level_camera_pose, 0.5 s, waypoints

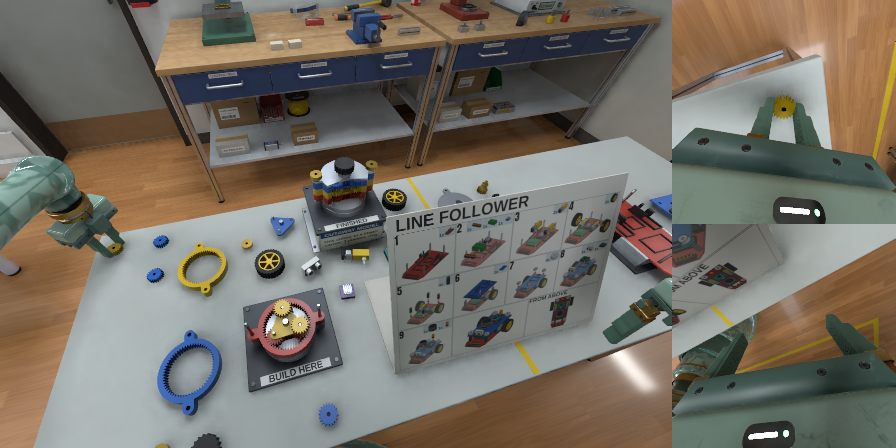R 496 453 154, 0 99 -11, 100 0 1, 110. L -532 552 393, 0 100 1, 25 -1 97, 27. Base. Head 0 50. Camera 568, 0 77 64, 100 0 0
R624613288500599489600500501110 L367638348500600501525499597027 B500500500 E500500

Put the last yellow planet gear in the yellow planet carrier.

L376621343500600501541499591000 E499501
